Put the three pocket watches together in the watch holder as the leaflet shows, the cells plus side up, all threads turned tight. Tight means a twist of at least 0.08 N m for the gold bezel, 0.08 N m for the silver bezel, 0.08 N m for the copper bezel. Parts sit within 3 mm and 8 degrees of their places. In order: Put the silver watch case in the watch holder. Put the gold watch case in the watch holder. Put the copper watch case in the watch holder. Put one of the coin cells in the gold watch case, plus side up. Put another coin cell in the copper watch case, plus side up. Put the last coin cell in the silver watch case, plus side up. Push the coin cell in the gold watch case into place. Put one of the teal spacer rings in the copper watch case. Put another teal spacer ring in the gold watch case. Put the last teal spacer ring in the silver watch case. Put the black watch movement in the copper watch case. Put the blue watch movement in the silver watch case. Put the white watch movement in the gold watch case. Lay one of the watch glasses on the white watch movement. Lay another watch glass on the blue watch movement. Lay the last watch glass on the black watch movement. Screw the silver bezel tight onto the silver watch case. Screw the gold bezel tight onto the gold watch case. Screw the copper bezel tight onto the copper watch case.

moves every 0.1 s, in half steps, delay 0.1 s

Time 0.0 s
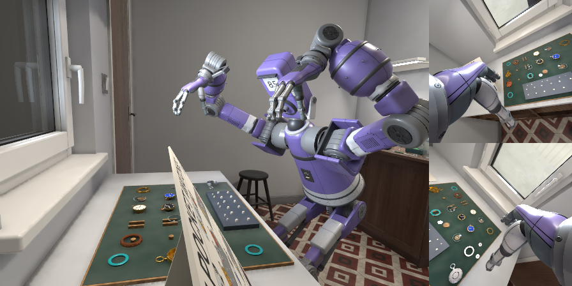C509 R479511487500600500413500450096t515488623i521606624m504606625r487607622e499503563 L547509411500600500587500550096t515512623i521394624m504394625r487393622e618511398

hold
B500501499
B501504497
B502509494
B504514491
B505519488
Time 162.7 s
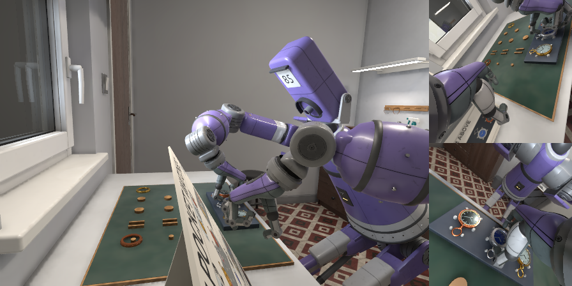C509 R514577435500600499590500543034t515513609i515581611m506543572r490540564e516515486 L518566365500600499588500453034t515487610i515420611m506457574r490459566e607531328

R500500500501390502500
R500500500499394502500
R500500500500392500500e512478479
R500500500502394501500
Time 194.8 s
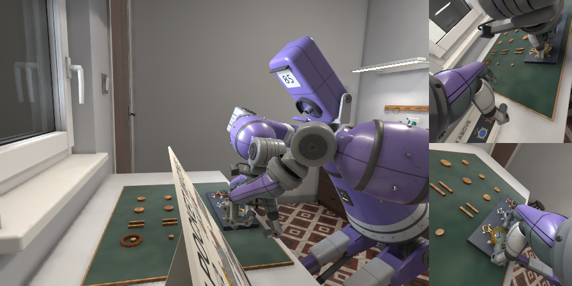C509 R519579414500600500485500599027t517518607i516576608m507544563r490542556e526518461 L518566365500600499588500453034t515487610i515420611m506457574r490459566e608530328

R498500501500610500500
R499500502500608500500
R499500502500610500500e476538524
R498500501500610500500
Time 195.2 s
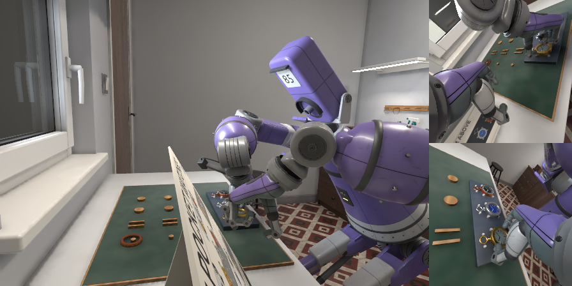C509 R519579414500600500558501581027t517518607i516576608m507544563r490542556e524522461 L518566365500600499588500453034t515487610i515420611m506457574r490459566e608530329

R498502501500610500500e463538556
R498500501500610500500
R499500502501610498500
R499500502501604498500
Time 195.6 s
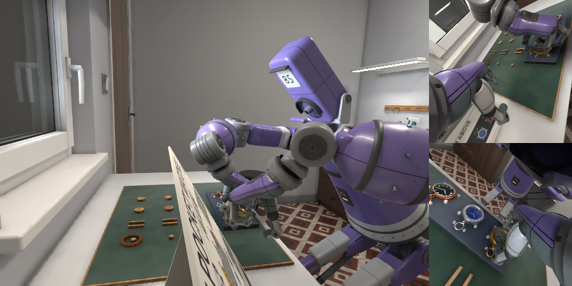C509 R518579414499600500596501527027t516518607i516576608m507544563r490542556e519527470 L518566365500600499588500453034t515487610i515420611m506457574r490459566e608530328

R499500502500588500500
R499500502498566499500
R499500502498536499500
hold
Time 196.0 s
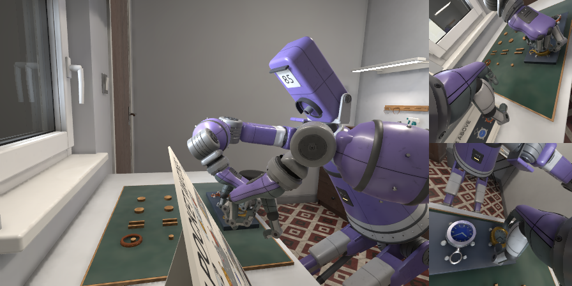C509 R518579415500600500596500472027t516518607i516577608m507544563r490542556e514527486 L518566365500600500588500453034t515487610i515420611m506457574r490459566e608530328

hold
R500498500t500505499i501494498m500501500r500501500
Rt500502500i500498500m500501500r500501500
R500496500t500499500i500501500m500499500r500499500
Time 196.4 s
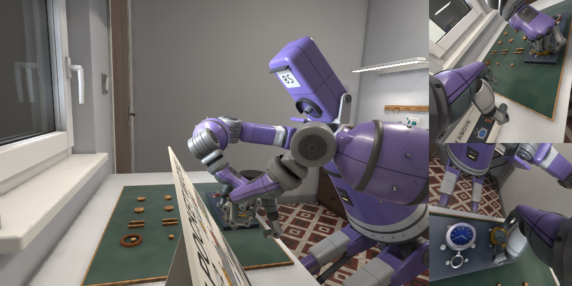C509 R519579415500600500595500470027t516518607i516576608m507545563r490543556e514526488 L518566365500600499588500453034t515487610i515420611m506457574r490459566e608530329

R498494499500498500500i500502500m500499500r500499500
R500494500500480500500t499498501i500503500
R500496500500458500500t499496503i499504503m500500504r500499504
R501500498500432500500t499496502i499502502m500500506r500499505
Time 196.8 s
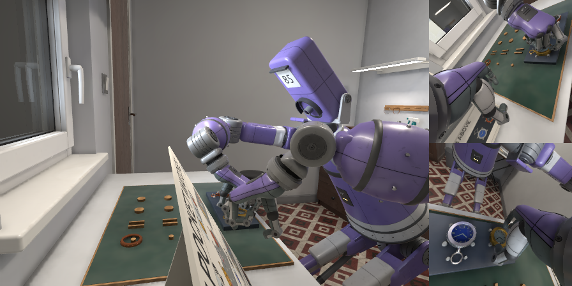C509 R518577415500600500599500484030t516516608i516580609m507544564r490542556e514527484 L518566365500600499588500453034t515487610i515420611m506457574r490459566e608530329

R501500498500412500500m500499507r500500507
R501500498500400500500m500500506r500499506
R500500500501398502500m500500505r500499505
R500500500501398502500e537472431
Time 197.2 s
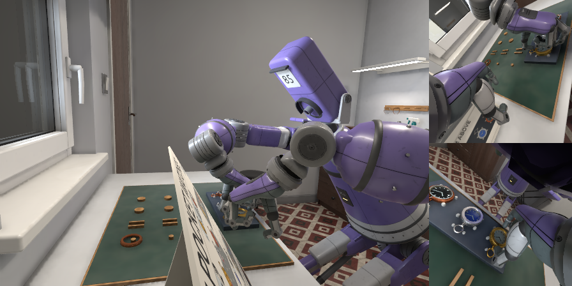C509 R518577415501600499592500540033t515514609i515581610m507543572r490541564e518528472 L518566365500600499588500453034t515487610i515420611m506457574r490459566e607530329

R500500500501398502500e537452444
R500500500502396501500e535450458
R502500501500398500500
R500500500500400500500
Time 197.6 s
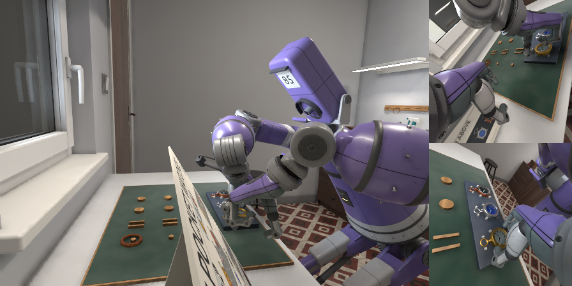C509 R518578415500600500541500591033t515514609i515580610m507543574r490540566e525520460 L518566365500600499588500453034t515487610i515420611m506457574r490459566e607531328

R500500500500400500500
R500500500500398500500e491490518
R500500500500398500500e480502534
R500500500500398500500
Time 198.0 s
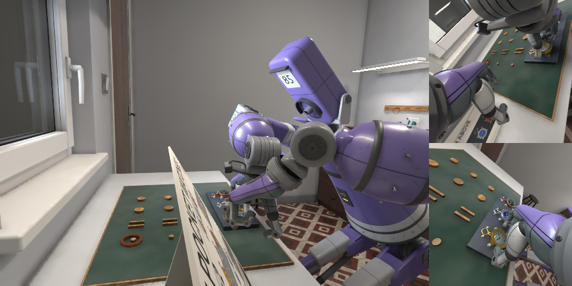C509 R518578415500600500470500595033t515514609i515580610m507543574r490540566e526516461 L518566365500600500588500453034t515487610i515420611m506457574r490459566e607531328

R500500500500400500500
R500500500500400500500e476494553
R500500500500402500500
R500500500500420500500
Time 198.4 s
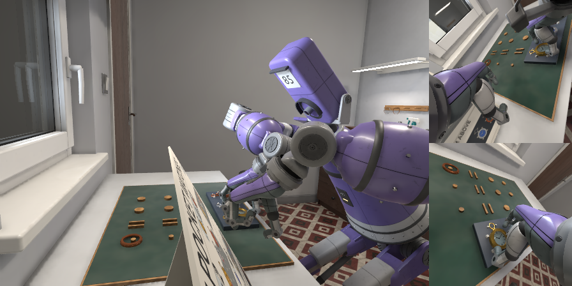C509 R518577415500600500414500551033t515514609i515580610m507543574r490540566e521514470 L518566365500600500588500453034t515487610i515420611m506457574r490459566e607531328

R502500501500440500500t501502498i501497497
R502506501500470500500t500502500i500497499
R500512500500490500500t501502498i501498498
Rt501504498i501496499
